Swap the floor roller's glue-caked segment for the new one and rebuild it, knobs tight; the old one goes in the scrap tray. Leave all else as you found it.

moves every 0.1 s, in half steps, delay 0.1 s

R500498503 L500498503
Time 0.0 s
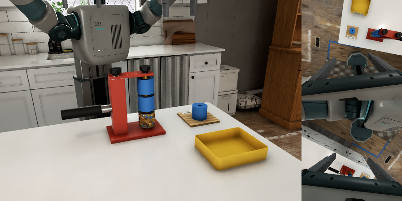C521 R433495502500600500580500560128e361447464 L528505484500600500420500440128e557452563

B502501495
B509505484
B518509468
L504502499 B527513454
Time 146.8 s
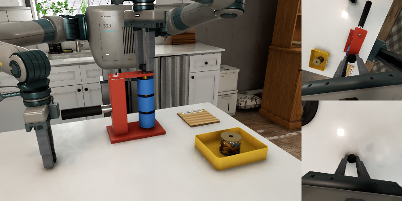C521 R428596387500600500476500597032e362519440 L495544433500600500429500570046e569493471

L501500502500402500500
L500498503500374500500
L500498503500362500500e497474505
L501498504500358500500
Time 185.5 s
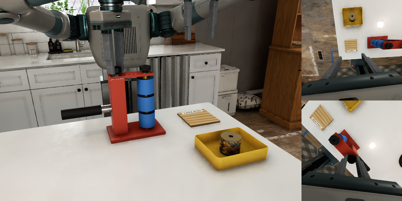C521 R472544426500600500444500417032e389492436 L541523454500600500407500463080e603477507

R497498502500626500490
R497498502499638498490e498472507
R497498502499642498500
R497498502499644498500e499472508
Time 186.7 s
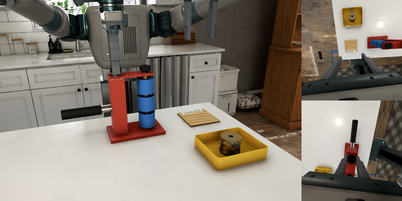C521 R472544426500600500484500599032e388478440 L541523454500600500407500463080e603477507

R498498501498644501500
R498498501498644501500e510462515
R498498501498644501500
R498498501498644501500e512460518
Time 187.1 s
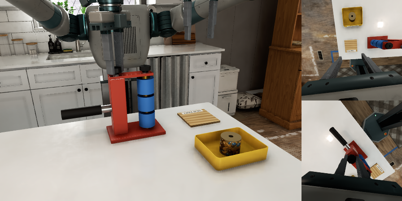C521 R472544426500600500563500578032e388472442 L541523454500600500407500463080e603477507

R498498501500642500500
R498498501500642500500e516456520
R498498501500644500500
R498498501500644500500
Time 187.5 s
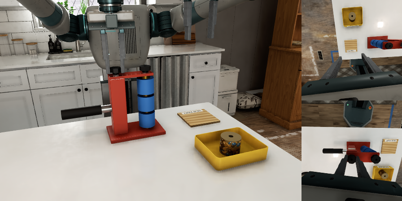C521 R472544426500600500600500506032e389465446 L541523454500600500407500463080e603477507

R498498501500644500500e522456524
R497498500500644500500
R497498500500644500500e527452530
R497498500500636500500
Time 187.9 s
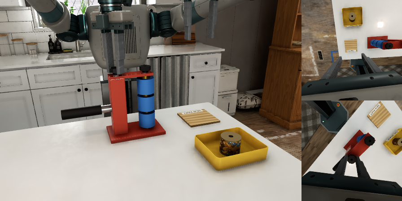C521 R472544426500600500571500430032e392457450 L541523454500600500407500463080e603477507

R497498500500596500500
R496498501500552500500
hold
hold
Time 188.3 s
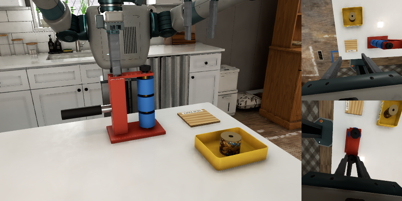C521 R472544426500600500527500404032e395451454 L541523454500600500407500463080e603477507

hold
hold
R497498502500492500514
R497498502500480500500
R498498501500442500500e495524484
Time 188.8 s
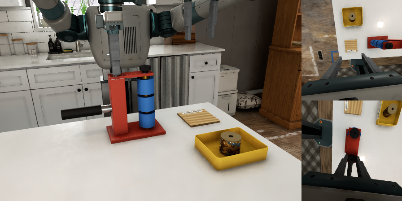C521 R472544426500600500526500404046e395451454 L541523454500600500407500463080e603477507

R498500501500402500500
R498500501500372500500e485548468
R497500502500360500500
R497498502500358500500e486550470
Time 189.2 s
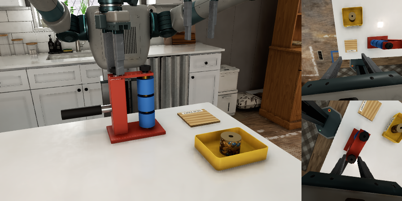C521 R472544426500600500567500426046e393456451 L541523454500600500407500463080e603477507

R498498504500358500500
R498498501500358500500e492548473
R498498501500356500500
R498500501500356500500e497544477
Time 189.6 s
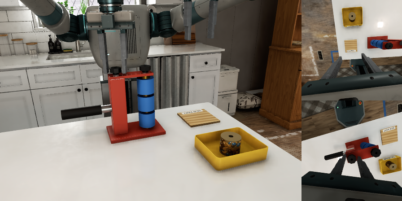C521 R472544426500600500600500499046e390464446 L541523454500600500407500463080e603477507

R497500502500356500500
R497498502498358501500
R497498502498358501500e501542482
R497498502498356501500
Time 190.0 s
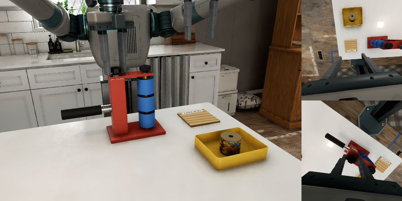C521 R472544426500600500567500574046e388471443 L541523454500600500407500463080e603477507

R498498501500356500500e503538485
R498500501500356500500
R498498501500358500500e504534486
R497500502500358500500
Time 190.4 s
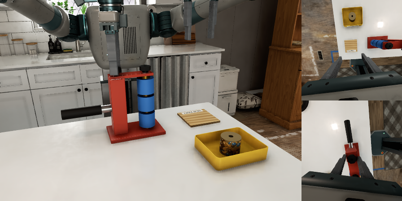C521 R472544426500600500490500600046e388477440 L541523454500600500407500463080e603477507

R498498504500356500500
R498498504500356500500e506534488
R498498501500356500500
R498498501500356500500e505528491
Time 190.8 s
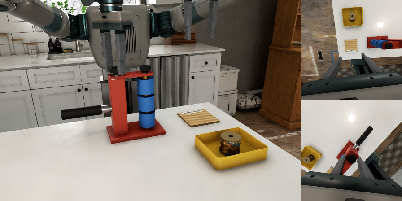C521 R472544426500600500420500559046e388483438 L541523454500600500407500463080e603477507

R498500501500356500500
R498498501500356500500
R498500504500358500500e507528492
R497498502500358500500
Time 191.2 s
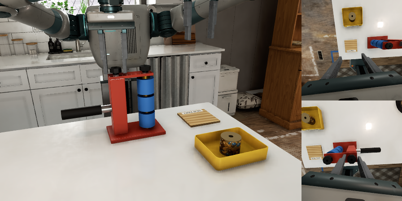C521 R472544426500600500402500480046e389488437 L541523454500600500407500463080e603477507

R497498502499366498500
R497498502500404500500
R498498501500448500500
hold
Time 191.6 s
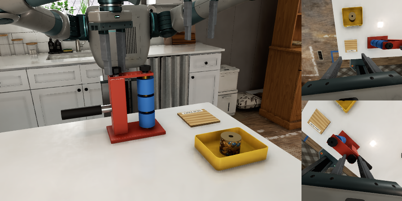C521 R472544426500600500443500418046e389492436 L541523454500600500407500463080e603477507

hold
hold
hold
R498498504499506498460
R498498504499520498460e498494501
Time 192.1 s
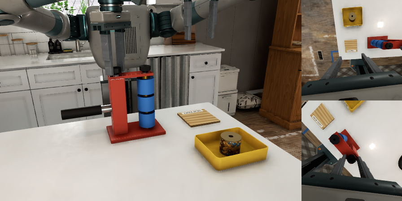C521 R472544426500600500450500413046e389493436 L541523454500600500407500463080e603477507

R497498502500558500462
R497498502500598500500e501480504
R497498502500628500500
R497498502500638500500e498474507
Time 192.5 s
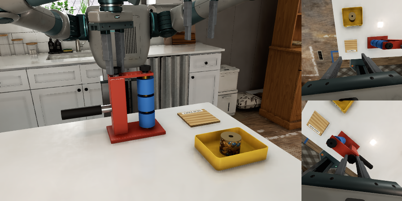C521 R472544426500600500428500430032e389491436 L541523454500600500407500463080e603477507

R497498502500642500500
R497498502500644500500
R498498501500644500500e501474507
R498498501500644500500
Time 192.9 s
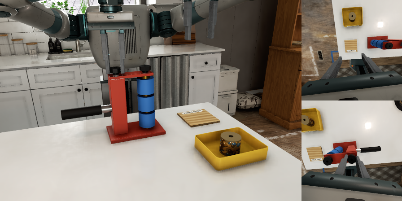C521 R472544426500600500400500505032e388487437 L541523454500600500407500463080e603477507

R498498501500644500500e500468510
R498500501500644500500
R498500501498644501500
R498500501498644501500e502468512
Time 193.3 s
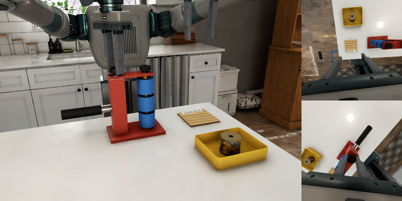C521 R472544426500600500437500577032e388481439 L541523454500600500407500463080e603477507

R498500501500644500500
R498500501500642500500
R498500501500642500500e506466513
R498500501498644501500
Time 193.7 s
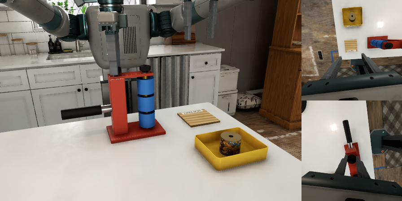C521 R472544426500600500515500599032e388476441 L541523454500600500407500463080e603477507

R498500501498644501500 L498498501
R498500501500644500500e511462517
R498500501500644500500
R498500501500644500500
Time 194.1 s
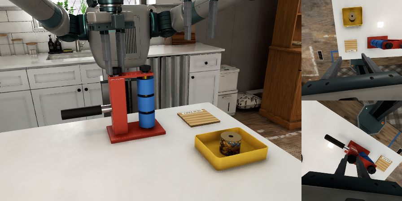C521 R472544426500600500583500555032e389470444 L541523454500600500407500463080e603477507

R498500501500644500500e515460519
R498500501500644500500
R498500501500644500500e520454525
R498500501500644500500
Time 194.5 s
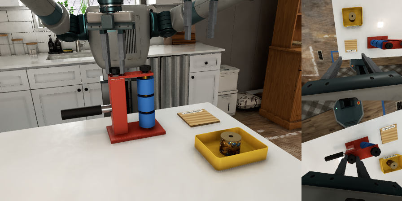C521 R472544426500600500597500475032e390462447 L541523454500600500407500463080e603477507

R498500501500642500500
R498500501500634500500e524458527
R498500501500596500500
R498500501500552500500
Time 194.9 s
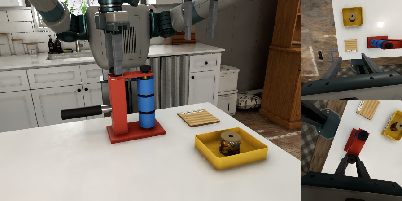C521 R472544426500600500547500412032e394455452 L541523454500600500407500463080e603477507

hold
hold
hold
hold
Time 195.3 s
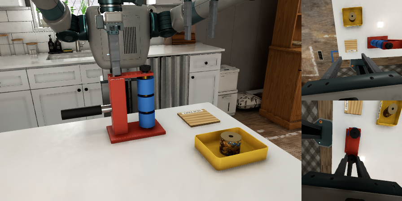C521 R472544426500600500526500403032e395452454 L541523454500600500407500463080e603477507

R497498502500492500513
R497498502500480500500
R497498502500442500500
R497498502500402500500e487538474
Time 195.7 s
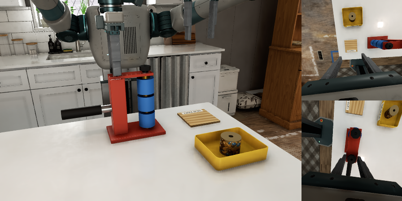C521 R472544426500600500532500405045e395452453 L541523454500600500407500463080e603477507

R497500502500372500500
R497498500500360500500e486548470
R497498500500358500500
R498498501500358500500
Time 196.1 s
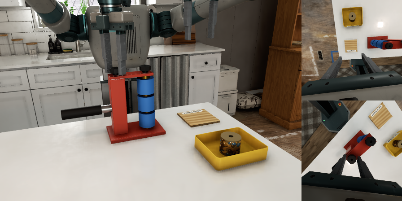C521 R472544426500600500586500450045e392459449 L541523454500600500407500463080e603477507

R498498504500358500500e492550473
R497498502500356500500
R498498501500356500500e498544478
R498500501500356500500
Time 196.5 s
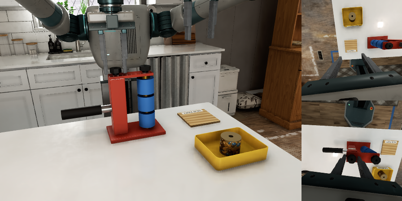C521 R472544426500600500595500530045e389467445 L541523454500600500407500463080e603477507

R498500501498358501500e498540481
R497500502498358501500
R497498502500356500500e502538483
R497498502500356500500
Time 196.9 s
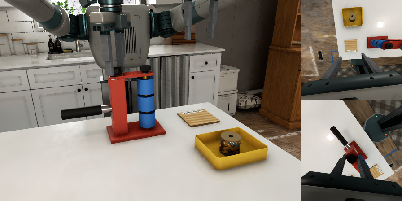C521 R472544426500600500542500591045e388473442 L541523454500600500407500463080e603477507

R498498501500356500500
R500500503500356500500e504536486
R498500501500356500500
R500498503500358500500
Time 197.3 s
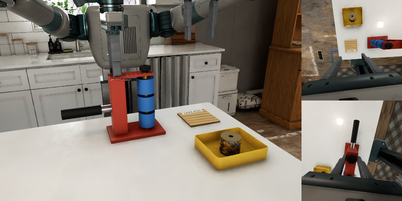C521 R472544426500600500460500592045e388480439 L541523454500600500407500463080e603477507

R497498502500358500500e504532489
R497498502500358500500
R497498502500356500500
R498500501500356500500e505530491
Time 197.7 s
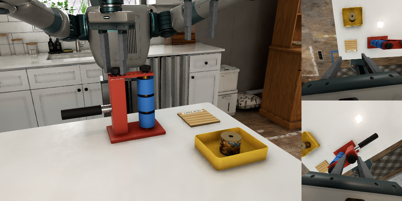C521 R472544426500600500405500532045e388485438 L541523454500600500407500463080e603477507

R500498503499356498500
R500498503500356500500
R497498502500356500500e505526493
R497500502500366500500
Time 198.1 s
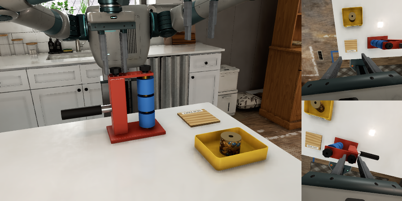C521 R472544426500600500413500451045e389490436 L541523454500600500407500463080e603477507

R498498501500404500500
R498498501500448500500
hold
hold
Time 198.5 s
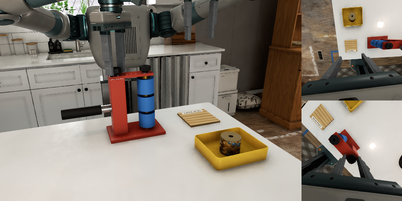C521 R472544426500600500449500414045e389493436 L541523454500600500407500463080e603477507

hold
hold
R498498504499508498460
R498498504499520498460
R497498502500558500463
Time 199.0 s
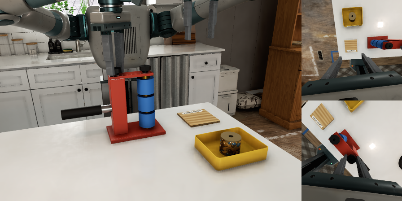C521 R472544426500600500448500414033e389493436 L541523454500600500407500463080e603477507

R497498502500598500500e498482504
R497498502500628500500
R497498502500638500500
R497498502500642500500e498474507
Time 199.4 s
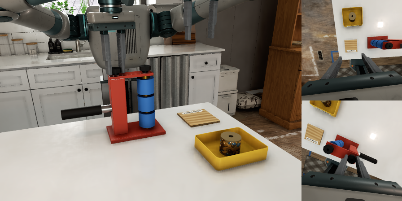C521 R472544426500600500411500455032e389491436 L541523454500600500407500463080e603477507

R497498502500644500500
R497498502500644500500
R497498502500644500500e499472508
R498498501500644500500
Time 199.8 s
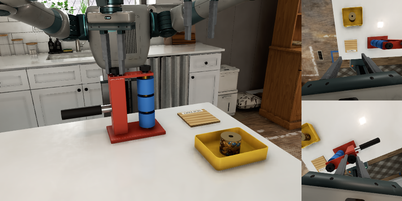C521 R472544426500600500406500535032e388486437 L541523454500600500407500463080e603477507

R498498501500644500500
R498498501500644500500e503470510
R498498501500644500500
R498498501500644500500
